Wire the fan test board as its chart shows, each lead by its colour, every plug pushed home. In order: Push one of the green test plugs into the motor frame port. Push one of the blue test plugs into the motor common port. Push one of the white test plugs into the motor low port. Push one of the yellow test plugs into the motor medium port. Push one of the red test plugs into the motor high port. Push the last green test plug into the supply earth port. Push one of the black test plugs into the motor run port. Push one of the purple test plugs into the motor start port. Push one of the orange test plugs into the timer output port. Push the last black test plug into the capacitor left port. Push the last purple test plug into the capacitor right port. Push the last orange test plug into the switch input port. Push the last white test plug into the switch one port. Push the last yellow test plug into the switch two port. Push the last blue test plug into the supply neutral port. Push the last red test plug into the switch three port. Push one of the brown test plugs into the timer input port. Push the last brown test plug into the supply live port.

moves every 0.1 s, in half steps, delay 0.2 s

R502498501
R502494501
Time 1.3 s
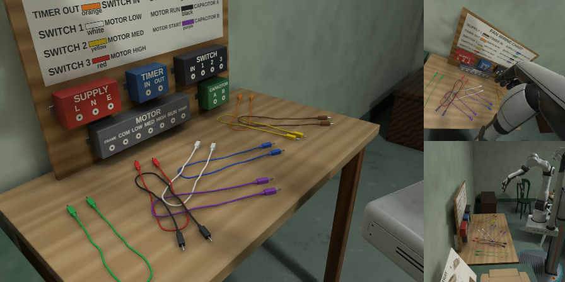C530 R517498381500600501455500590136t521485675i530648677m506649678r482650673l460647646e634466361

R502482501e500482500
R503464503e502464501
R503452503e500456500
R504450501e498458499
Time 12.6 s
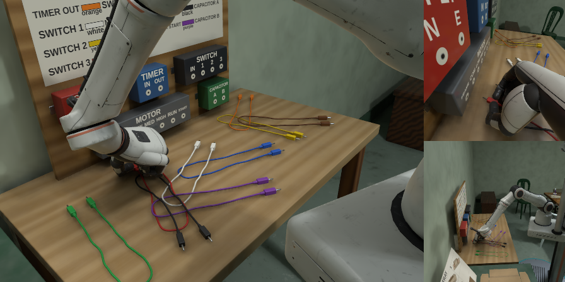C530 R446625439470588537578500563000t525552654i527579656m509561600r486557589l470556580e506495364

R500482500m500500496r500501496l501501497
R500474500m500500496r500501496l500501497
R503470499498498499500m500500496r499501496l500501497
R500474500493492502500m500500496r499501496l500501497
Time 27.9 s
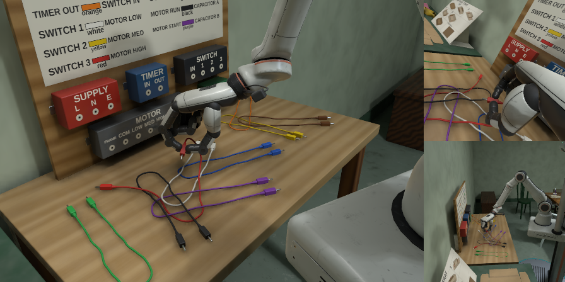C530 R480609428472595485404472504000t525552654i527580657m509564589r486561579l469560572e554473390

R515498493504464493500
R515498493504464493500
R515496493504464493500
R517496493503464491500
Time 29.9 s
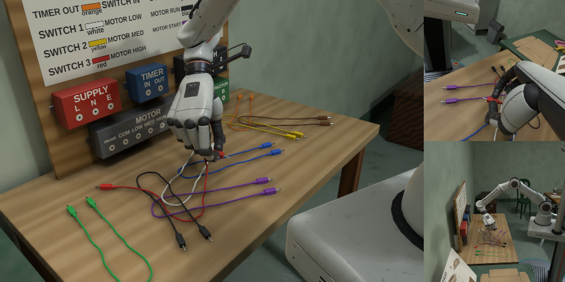C530 R500610424526596498479503402000t526553654i528580657m509564589r486561579l469560572e536487393

R511510498502464488500t503518491i502482489
R511512498503464486500t503520490i503480488
R511514499502464488500
R511516499502466488500t503521489i504481488
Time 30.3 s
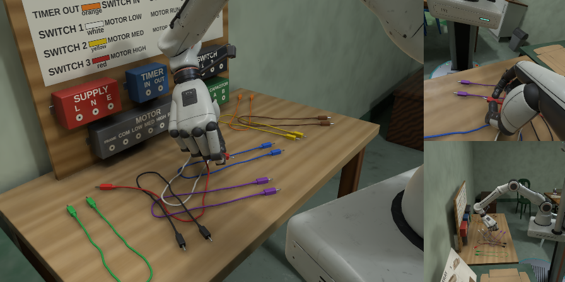C530 R502612425533594506503505400000t526552655i526579656m509564589r486561579l469560572e530491391

R511518499502466488500
R509520499502466488500
R506520500502466488500
R506518500500470487500
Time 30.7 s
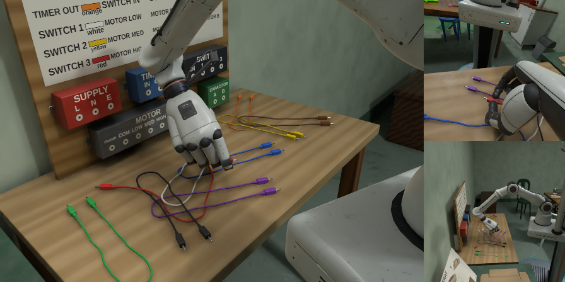C530 R504616426539591516529504404000t527553655i527580657m509564589r486561579l469560572e523495389

R504510499501482492500
hold
R503498499
Rt502516492i502484491
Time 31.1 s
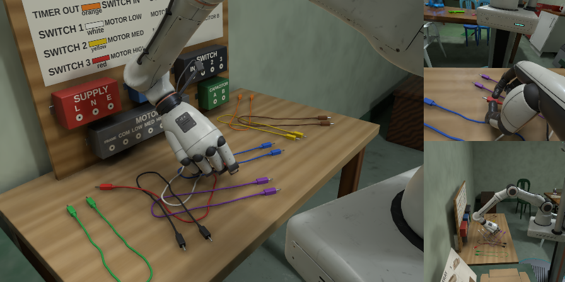C530 R505619426541588522543502410000t527553655i527580657m509564589r486561579l469560572e520498387

Rt502512494i501488493m500501498r499502498l500501499
Rt501509496i500491495
Rm500500499r500501500
Rm500500501l501499501
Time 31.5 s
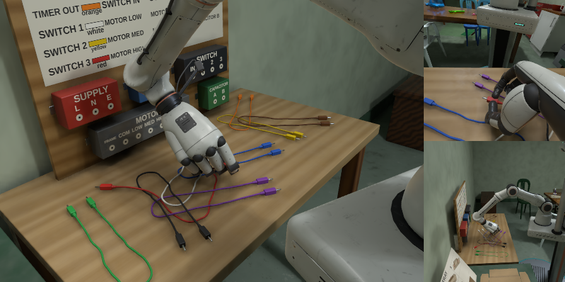C530 R505619426541588522543502410000t526552655i526580657m509565587r485562578l468561571e520498387

R503502499500494500500
R504508499499486496500
R504516499499486496500
R504524499
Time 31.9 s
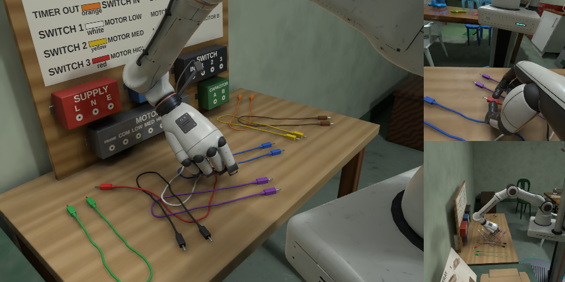C530 R505620426541588523547501412000t526552655i526580657m509565588r486562579l469560572e519499386

R503526499
R503520499
R502512501
R503508499
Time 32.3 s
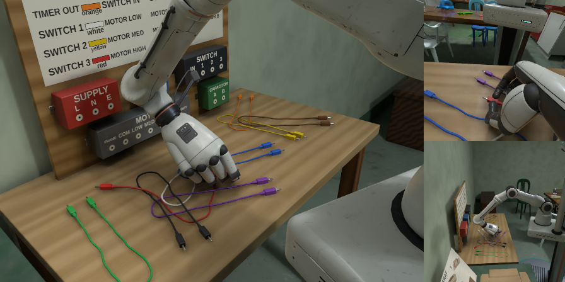C530 R505625426542588524550501413000t526552655i526580657m509565588r486562579l469560572e517503387

R503504499
hold
hold
Rt501507497i501493497
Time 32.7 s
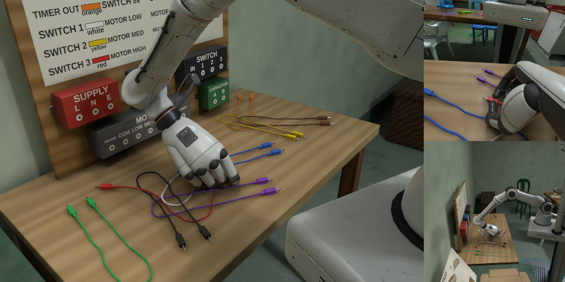C530 R505626426541588525550501413000t526552655i526580657m509565588r486562579l469560572e517503387

Rt500502499i500498499
Rt500499500i500501500
Rt500499500
Rt500498500i500501500
Rt500498500i500502500
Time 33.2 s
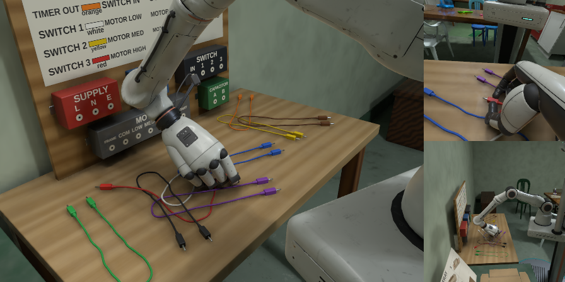C530 R505626426541588525550501413001t526551655i526582657m509565588r486562579l469560572e517503387

Rt500494500i499506499m500499503r500499502l500499502
Rt499494500i499507499m500498509r500495505l501496504
Rt499496500m500497510r500499507l500498506
Rt499499500m500498510r500498509l502497505
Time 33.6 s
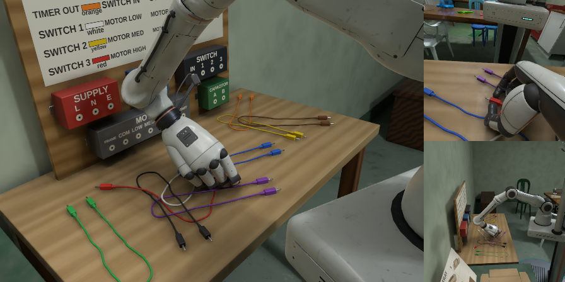C530 R505626426541588525550501413009t526545655i525587656m509563592r486560581l469558574e517503387

Rm500500508r500499507l501499507
Rm500500503r500498506l501499506
Rm500500503r500500503l500501504
Rr500500503l500500502
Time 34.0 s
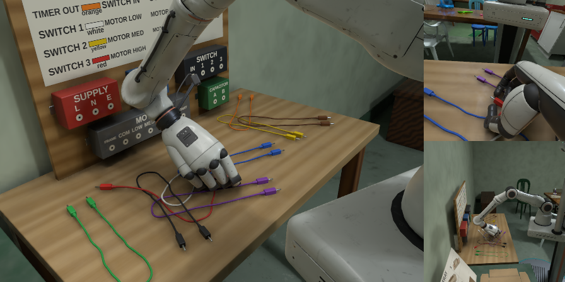C530 R505626426541588525550501413010t525544655i525590656m509561603r486557592l470555583e517503387

hold
R503492499
R501484498
R497474497l501500500
